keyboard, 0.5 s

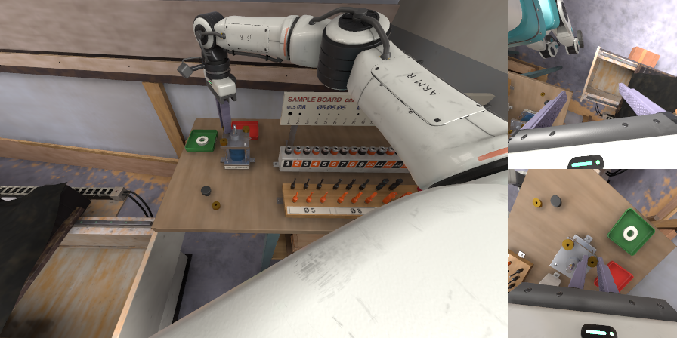R -96 352 484, 0 100 0, -46 0 89, 23. L -384 144 9, 0 100 0, -89 0 -45, 128. Base. Head -26 50. Camera 488, 0 77 64, 100 0 0

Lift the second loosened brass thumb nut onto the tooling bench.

R> q58 x23
